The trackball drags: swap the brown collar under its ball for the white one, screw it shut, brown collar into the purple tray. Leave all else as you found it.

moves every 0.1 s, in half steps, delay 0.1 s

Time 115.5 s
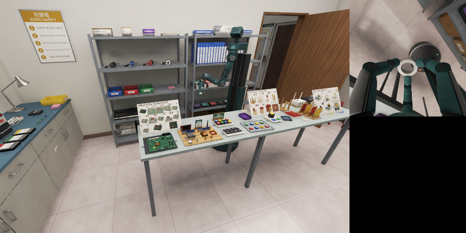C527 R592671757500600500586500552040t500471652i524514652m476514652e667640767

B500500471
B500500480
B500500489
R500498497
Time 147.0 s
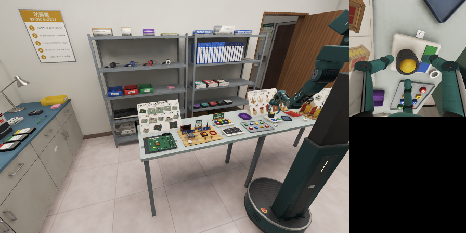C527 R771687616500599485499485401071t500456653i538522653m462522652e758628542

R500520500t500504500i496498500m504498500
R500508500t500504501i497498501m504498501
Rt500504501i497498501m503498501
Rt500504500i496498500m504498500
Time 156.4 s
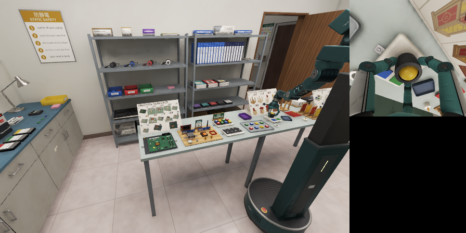C527 R771691615512599507585486551054t500465652i530517653m469518653e764613558

Rt500528488i464479479m535480480
R500498500500496500500i465480480m534481481
R501498498500470500500
R503498499501442498500t500526489
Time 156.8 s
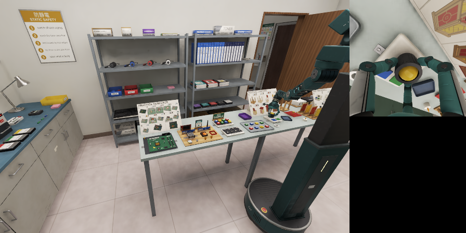C527 R771691615512599507584486552050t500467651i528516652m471517652e764613559

R503498499501416498500
R503498499501398498500
R504498500498390499500
R504498500498388499500
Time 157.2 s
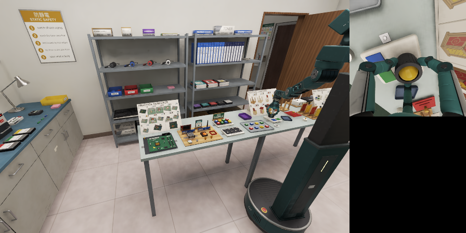C527 R771691615507599512552486584050t500467651i528516652m471517652e762609563

R503498502501388498500
R503498502501388498500
R503498502501388498500
R502498504500388500500
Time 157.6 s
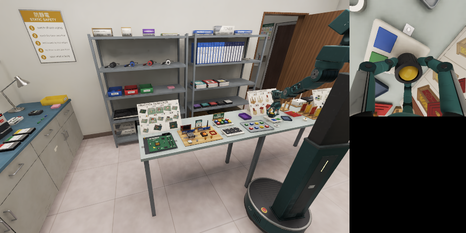C527 R771691615495599513465486593050t500467651i529516652m471517652e758610562

R502498504500390500500
R502498504503388499500
R501498503503388499500
R501498503502390501500
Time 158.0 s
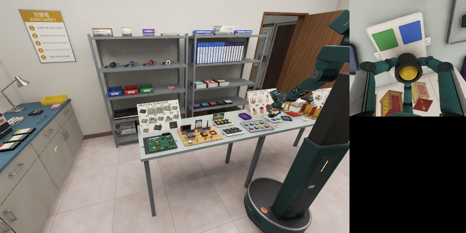C527 R771691615487599505409486538050t500467651i529517652m471517652e755619555

R501498503500390500500
R501498503502388501500
R499498502502388501500
R499498502502392501500
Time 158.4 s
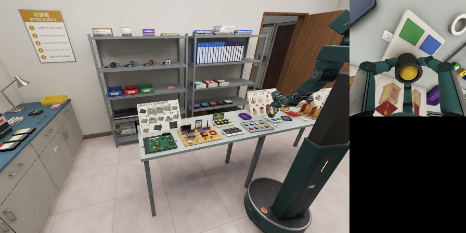C527 R771691615487599495406486470050t500467651i529517652m471517652e755625547

R499498502500404500500
R499496502500424500500
R500496500500456500500
R500496500502484501500
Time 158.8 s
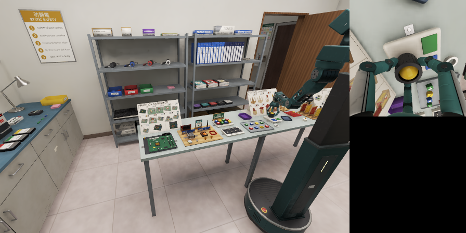C527 R771690616494599487455486412050t500467651i529516652m471517652e756628543

hold
Rm534482481
Rm534482481
Rm534482481
Rm534482481
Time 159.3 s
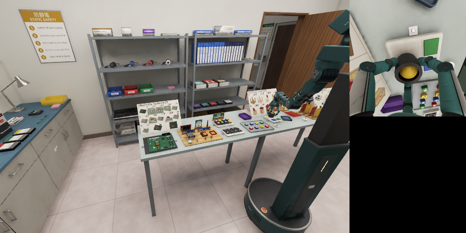C527 R771690616494599488462486409050t500467651i528516652m471517652e756628542

Ri465481480m534482481
Ri465481480m534482481
R499502497i465481480m534482481
Ri465481480m534482481
Ri465481480m534482481
Ri465481480m534482481
Ri465481480m534482481
R500486500i465481480m534482481
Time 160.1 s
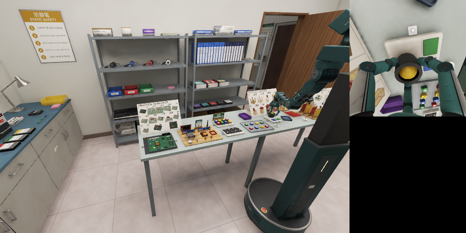C527 R771690615494599487462486409050t500467651i528516652m471517652e756629542

R500462500i465481480m534482481
R500438500i465481480m534482481
R501422498i465481480m534482481
R515432486498506499500i465481480m534482481
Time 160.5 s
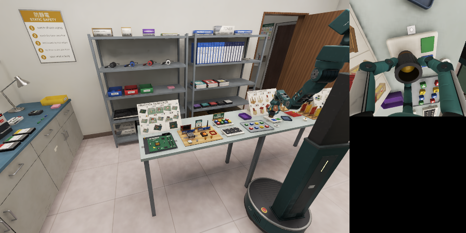C527 R771683615494599488462486409050t500467651i528516652m471517652e756629542

R540462463498514499500i465481480m534483481
R560496440500522500500i465481480m534483481
R570518430500526500500i465481480m534483481
R572528426499528502500i465481480m534483482
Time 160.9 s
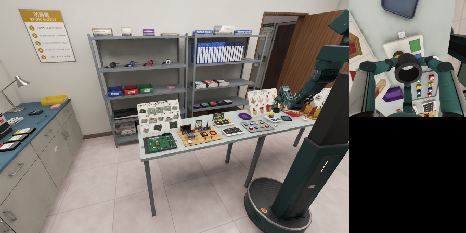C527 R778674609494599488454487412050t500467651i528516652m471517652e758631538

R574530427499528502500i465481480m534483482
R573532429498526499500i465481480m534483482
R569532431498526499500i465481480m534483481
R556540442498522499500i465481480m534483481
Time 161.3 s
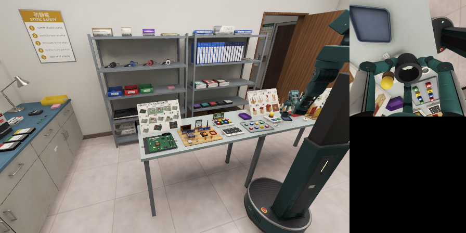C527 R793680593490599490437486423050t500467651i528516652m471517652e762635527

R537550464498514499500i465481480m534483482
R517558482i465481480m534483482
R506556494501502498500i465481480m535483482
R501548498i465481480m535483481
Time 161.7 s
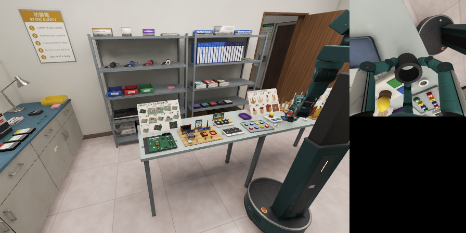C527 R802689585489599490429485431050t500467651i528516652m471517652e763637521

R500536500i465481480m535483481
R500522500t500513495i481490492m519491493
R500508500500500500500t500501500i499500500m500500501
Rt500499500i501500500m499500500
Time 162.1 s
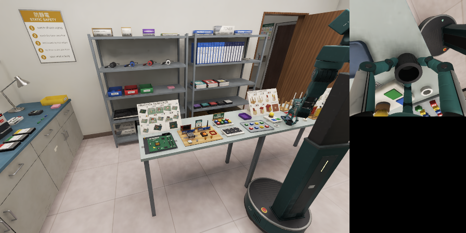C527 R802698584490599490429486431050t500467651i529516652m471517652e763637521

Rt500499500i501501500m499500500
R499502502t500498500i501501500m499500500
Rt500498500i501501500m499501500
Rt500493500i506504500m495503500
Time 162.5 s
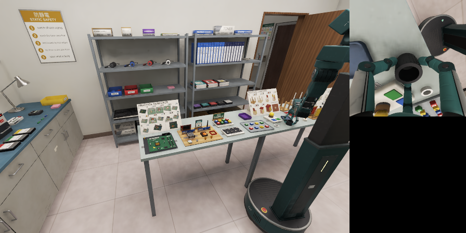C527 R802699584490599490429486431055t500464652i531518652m468518652e763637521

Rt500494501
Ri504502500
hold
hold
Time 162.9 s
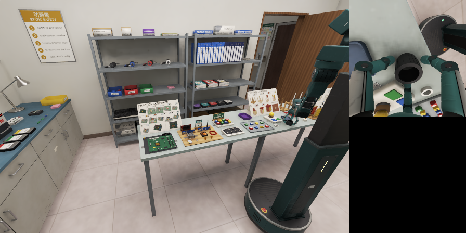C527 R802699584490599490429486431066t500458652i536521652m464521652e763637521

hold
R500474500
R497446501
R494426506
R484422516501498498500t500503500i498499500m502499500
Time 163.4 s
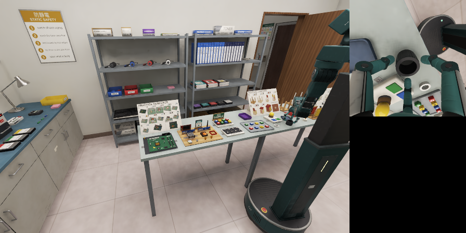C527 R802693585490599491429486431068t500458653i536521652m463521652e762637521

R459440539504496498500t500502500
R435466562505494496500t500506499i493496499m507496499
R423480574506494494500t500503500i497498500m503498500
R420484579507494492500t500504499i495497499m505497499
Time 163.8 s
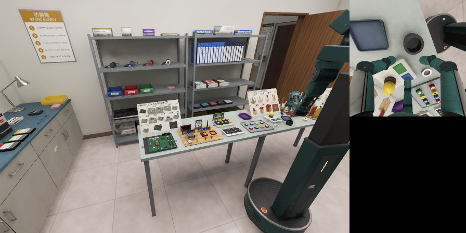C527 R792680594493600493431490429059t500462652i532519652m467519652e761636525

R420484576508494493500t500500501i501500500m500500501
R423486574508492493500
R436502565507494495500
R449522549505496496500
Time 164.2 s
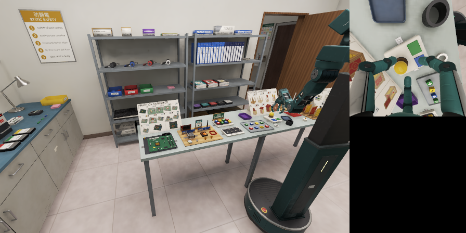C527 R776678610499600498434498425057t500463653i532518652m468518653e755633533

R471540527
R491548508t500503500i499499501m502499500
R500544500t500504499i498499500m504498499
R501532498t500508498i493496498m509495497
